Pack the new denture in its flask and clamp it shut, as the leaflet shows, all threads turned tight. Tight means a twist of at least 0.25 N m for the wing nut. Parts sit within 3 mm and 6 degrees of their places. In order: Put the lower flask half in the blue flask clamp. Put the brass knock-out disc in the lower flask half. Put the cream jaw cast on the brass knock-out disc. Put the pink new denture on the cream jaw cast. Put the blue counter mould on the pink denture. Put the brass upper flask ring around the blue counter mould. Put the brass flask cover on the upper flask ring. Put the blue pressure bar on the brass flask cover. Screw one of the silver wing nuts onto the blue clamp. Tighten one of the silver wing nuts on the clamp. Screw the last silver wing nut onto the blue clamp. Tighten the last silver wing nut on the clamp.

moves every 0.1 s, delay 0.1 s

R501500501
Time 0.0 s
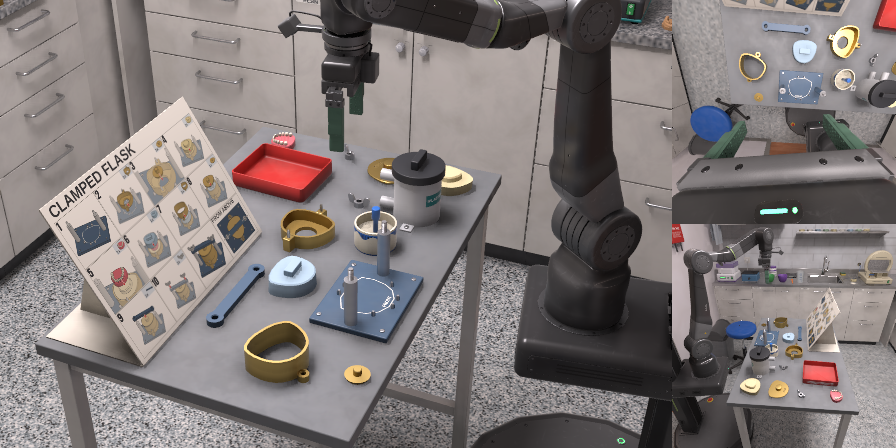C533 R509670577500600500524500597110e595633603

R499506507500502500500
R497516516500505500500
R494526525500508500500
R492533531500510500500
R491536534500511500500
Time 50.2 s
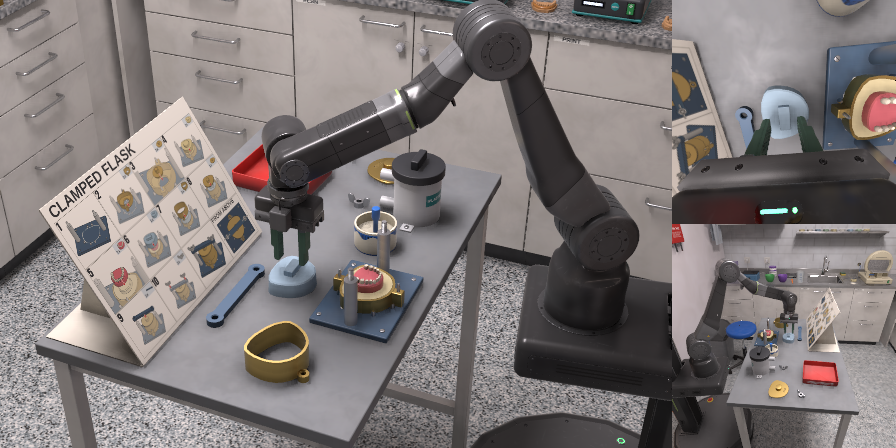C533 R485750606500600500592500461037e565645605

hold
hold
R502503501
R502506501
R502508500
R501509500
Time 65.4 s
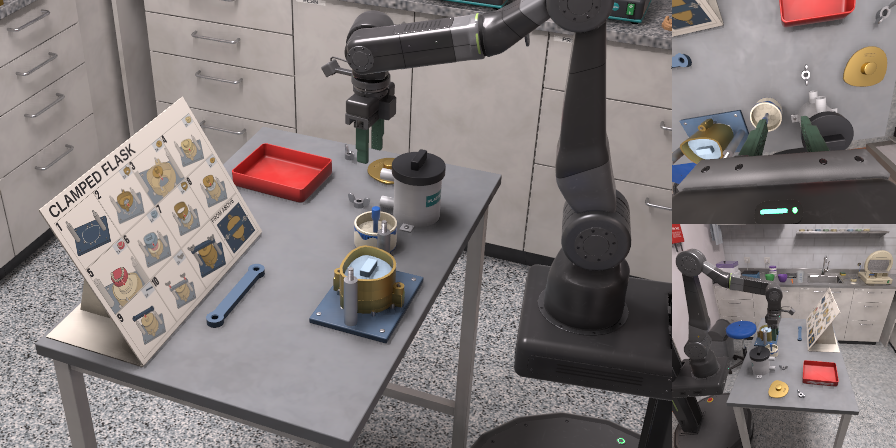C533 R519723655500600499544501590048e599632620

R497506541501481500500
R501507541500481500500
R505508540500482501500
R510510539501482501500
R515512537501481500500
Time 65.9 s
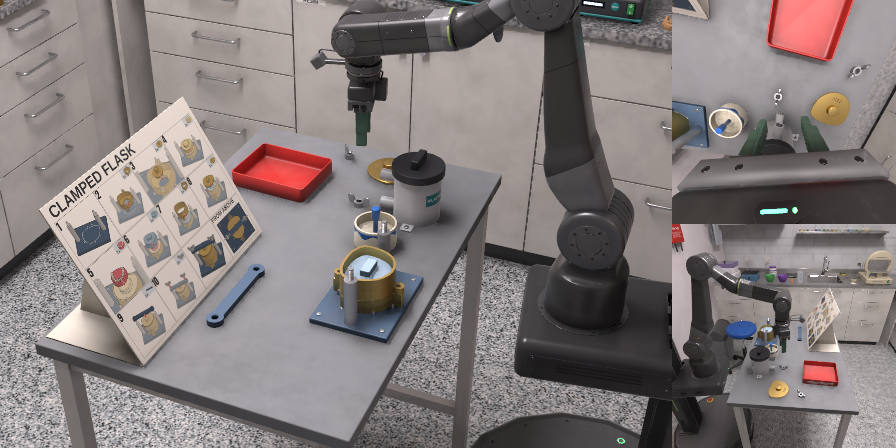C533 R518726678500600499511501599048e589635629

R519514534501481500500
R521515532501482500500
R522516532501482500500
R520519529500482500500
R516524523500483500500
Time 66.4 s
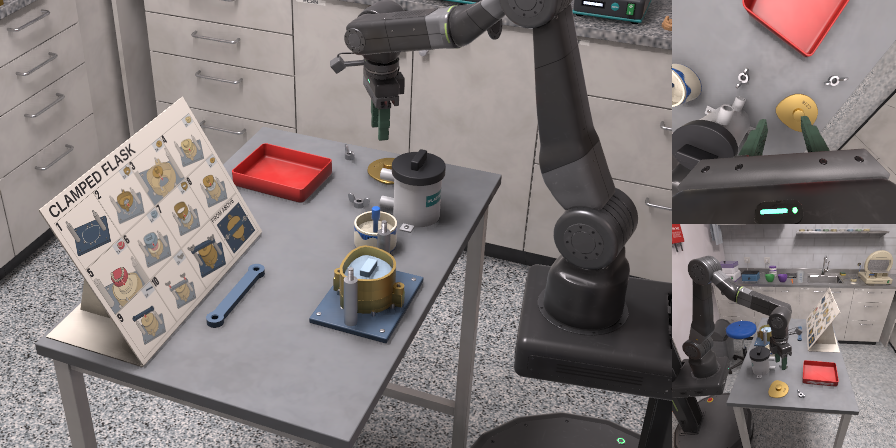C533 R527734697500600500476500597048e587637637

R511528514501487500500
R505532506501494500500
R501528500
R501521499
R501512499
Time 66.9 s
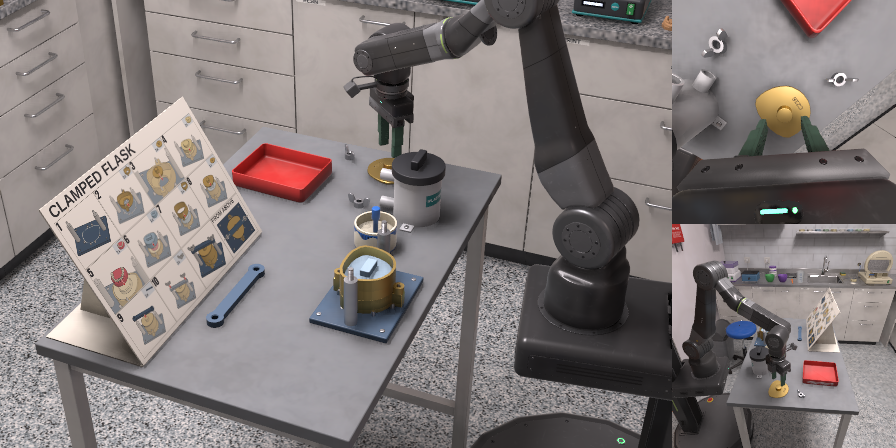C533 R532750704500600500458500591048e582641645

R501506499
hold
hold
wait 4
R500499498
hold
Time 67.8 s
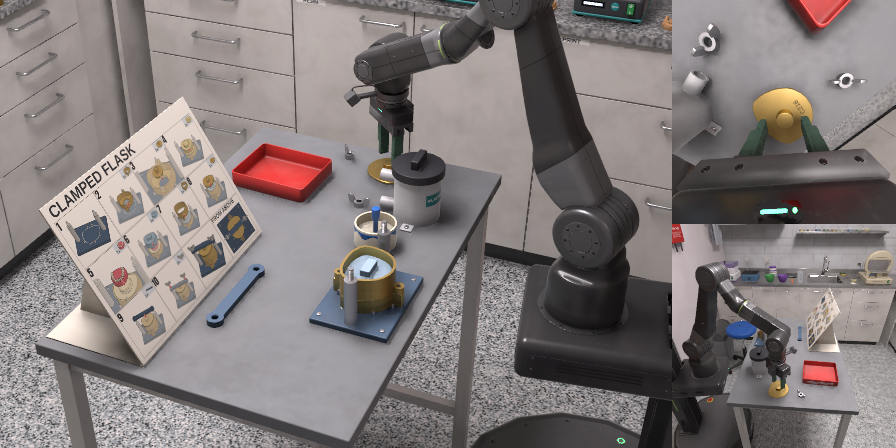C533 R532753704500600500458500591048e581642646

hold
hold
R501503500500499500500
R501507500500498500500
R501509500
R501510500
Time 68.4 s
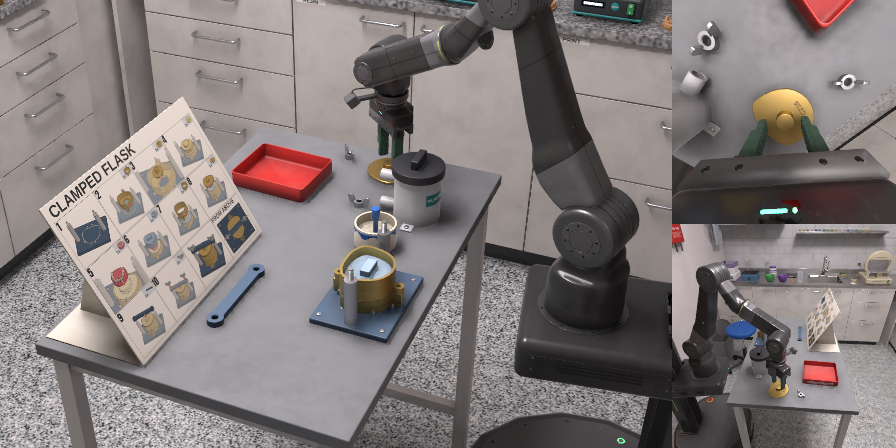C533 R532755704500600500457500590048e580642646

R501509499
R501507499
R501504499
hold
hold
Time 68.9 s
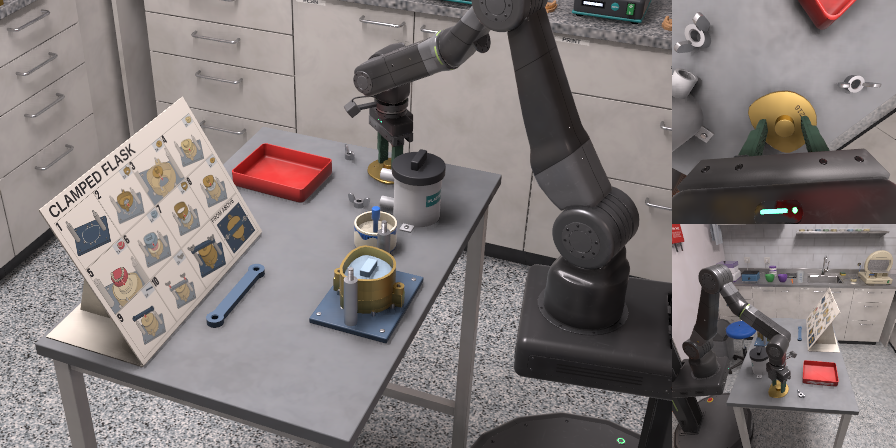C533 R532760704500600500457500590048e578644648

R501499499500499500469
hold
hold
hold
hold
